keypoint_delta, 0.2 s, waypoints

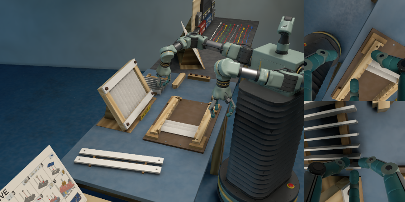R 59 990 1957, -13 97 20, 50 24 -83, 18, tips 0 -18 146, 14 9 146, -14 8 146. L 325 855 1377, 0 100 0, -79 0 -61, 68, tips 0 42 147, 37 -21 146, -36 -21 146. Base. Camera 1886, 0 50 87, 100 0 0

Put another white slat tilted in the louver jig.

R480499541524505492507499493t500500500i499500500m500500500 L500500500t500499500i500500500m500500500 B500500500
